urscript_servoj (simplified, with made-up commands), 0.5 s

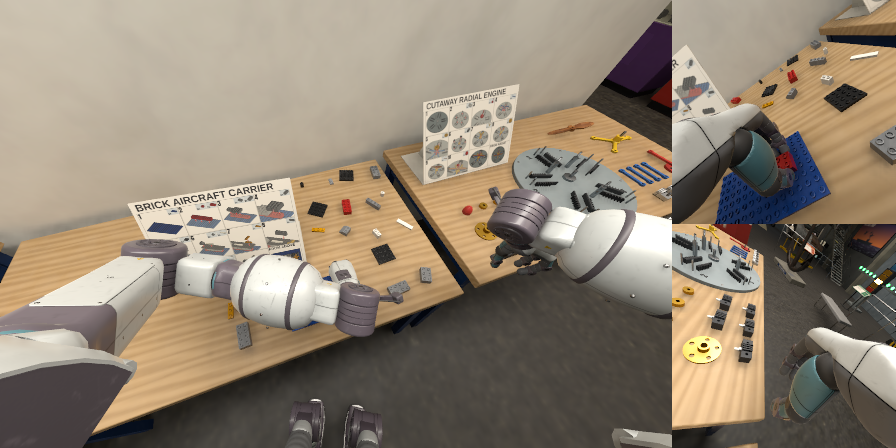R joints 64 69 -73 125 -136 111 -37, 489 -423 147, 0 0 -100, 1 -100 0, 43, tips 21 26 153, 30 89 154, 6 90 154. L joints 57 31 -94 127 5 -112 115, 410 16 34, 2 1 -100, -90 -43 -3, 26, tips 21 -36 152, 29 -81 154, 6 -82 154. Torso joints 529. Base. Camera 149 9 734, 58 7 -81, 12 -99 0
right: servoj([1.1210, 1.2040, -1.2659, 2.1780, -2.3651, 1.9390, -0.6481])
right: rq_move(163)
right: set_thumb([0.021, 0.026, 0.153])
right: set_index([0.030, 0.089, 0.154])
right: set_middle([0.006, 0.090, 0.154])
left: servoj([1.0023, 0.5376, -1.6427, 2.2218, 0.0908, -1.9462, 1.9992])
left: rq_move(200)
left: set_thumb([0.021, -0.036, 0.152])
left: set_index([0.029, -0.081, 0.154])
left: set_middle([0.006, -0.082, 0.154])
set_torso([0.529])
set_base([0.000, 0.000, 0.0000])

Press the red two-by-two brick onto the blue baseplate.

right: servoj([1.1211, 1.2017, -1.2665, 2.1738, -2.3652, 1.9384, -0.6502])
right: set_thumb([0.022, 0.026, 0.153])
right: set_index([0.030, 0.090, 0.154])
right: set_middle([0.006, 0.089, 0.154])
left: servoj([0.9991, 0.5389, -1.6635, 2.1999, 0.0822, -1.9215, 2.0144])
left: rq_move(232)
left: set_thumb([0.024, -0.062, 0.144])
left: set_index([0.029, -0.063, 0.149])
left: set_middle([0.006, -0.074, 0.151])
set_base([0.000, 0.000, 0.0001])
